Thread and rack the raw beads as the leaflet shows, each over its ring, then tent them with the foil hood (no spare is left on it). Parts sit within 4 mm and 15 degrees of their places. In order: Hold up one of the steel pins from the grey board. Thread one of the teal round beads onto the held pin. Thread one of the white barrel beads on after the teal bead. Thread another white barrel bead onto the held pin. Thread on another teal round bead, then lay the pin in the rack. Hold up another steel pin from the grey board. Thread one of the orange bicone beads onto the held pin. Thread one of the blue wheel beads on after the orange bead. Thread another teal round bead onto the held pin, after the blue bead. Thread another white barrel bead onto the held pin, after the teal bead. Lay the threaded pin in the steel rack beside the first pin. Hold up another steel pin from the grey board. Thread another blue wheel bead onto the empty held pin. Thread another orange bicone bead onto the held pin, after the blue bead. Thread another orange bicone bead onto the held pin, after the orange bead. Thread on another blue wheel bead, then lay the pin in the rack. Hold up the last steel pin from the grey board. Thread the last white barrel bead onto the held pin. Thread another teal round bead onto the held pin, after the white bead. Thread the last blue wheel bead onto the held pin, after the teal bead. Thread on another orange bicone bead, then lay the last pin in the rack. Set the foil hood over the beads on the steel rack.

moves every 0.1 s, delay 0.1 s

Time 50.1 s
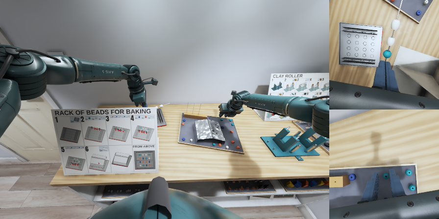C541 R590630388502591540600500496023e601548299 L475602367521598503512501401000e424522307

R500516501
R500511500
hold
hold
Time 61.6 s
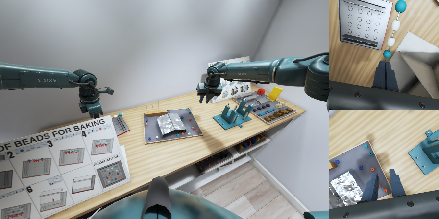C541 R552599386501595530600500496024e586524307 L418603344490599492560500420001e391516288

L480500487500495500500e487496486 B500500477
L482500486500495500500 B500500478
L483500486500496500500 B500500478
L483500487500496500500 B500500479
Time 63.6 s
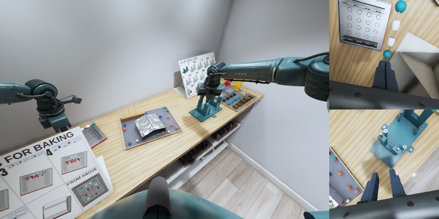C541 R552599386501595530600500496024e586524307 L396602326491599491574500433001e375517267

hold
hold
L497502503
L492506507e499509503
L485512512e499516506
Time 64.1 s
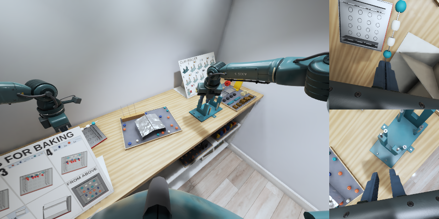C541 R552599386501595530600500496024e586524307 L394604328491599491574500433001e375519268

L478517518e500521509
L473520524e502524512
L470522526e504528515
L467524527e509525520
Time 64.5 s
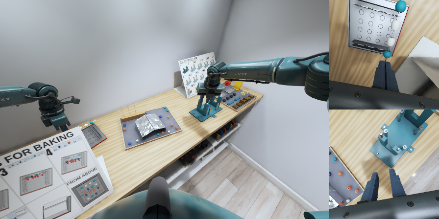C541 R552599386501595530600500496024e586524307 L384612337492599490574500433001e376529273

L467524528
L471521526
L476518522
L484515514
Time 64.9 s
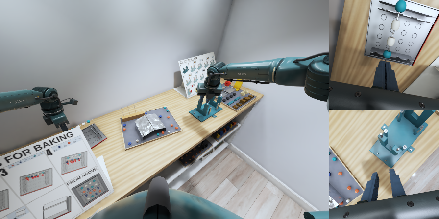C541 R552599386502595530600500496024e586524307 L372621347492599490575499433001e382537283

L492511508
L497506503
hold
hold
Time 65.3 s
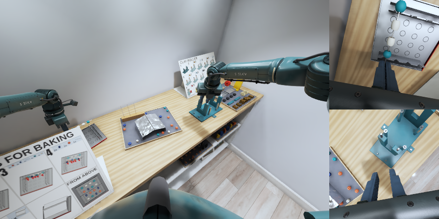C541 R552599386501595530600500496024e586524307 L369624349492599491574500433001e384540285

hold
L498502498
L496506496
L493512493
L492516492
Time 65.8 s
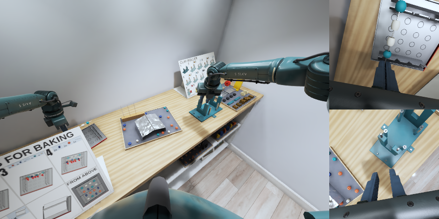C541 R552599386501595530600500496024e586524307 L368627347492599491574500433001e384541284

L495515494
L498512498
L500509500
L501507500
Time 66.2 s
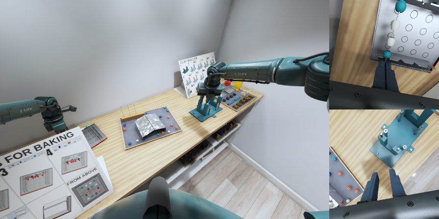C541 R552599386501595530600500496024e586524307 L366632346492599490574500433001e384544284

hold
hold
hold
L499500500500500501517
hold
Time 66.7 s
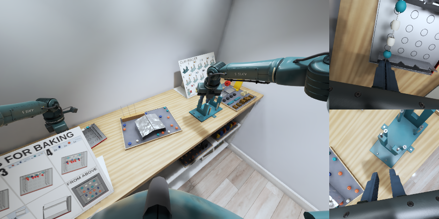C541 R552599386501595530600500496024e586524307 L367633346491599491574500433001e384545285

L500500500500500500500
hold
hold
hold
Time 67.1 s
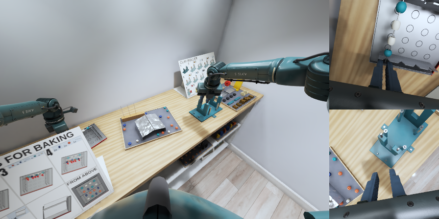C541 R552599386501595530600500496024e586524307 L366633346491599491574500433017e384545285

hold
hold
L500496500
L500489500
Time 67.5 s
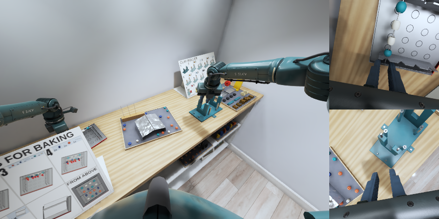C541 R552599386501595530600500496024e586524307 L366633346491599491574500433018e384544284

L504478498501501499500
L512468494503502497500
L520463489505503495500
L528465485506504493500
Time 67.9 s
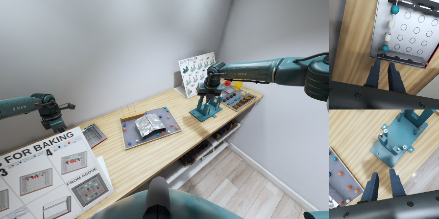C541 R552599386501595530600500496024e586524307 L370622344494600494573501432018e377536276

L532467483507505491500
L534468482508505491500
L534468482508505491500
L533469483508505491500
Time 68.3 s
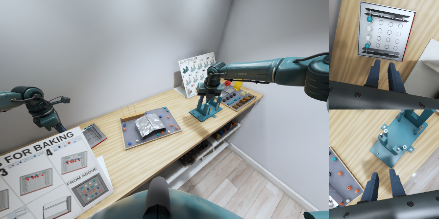C541 R552599386501595530600500496024e586524307 L383608337505600505568500427018e369532260

L528474485506504492500
L520482489504503494500
L512490494
L505496498501500498500
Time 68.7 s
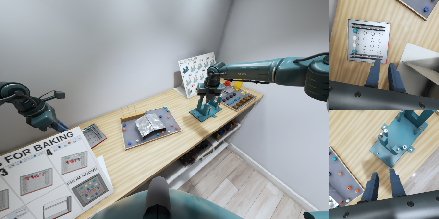C541 R552599386501595530600500496024e586524307 L393599331515598513564501423018e366532252

hold
hold
hold
L501500501 B500500501
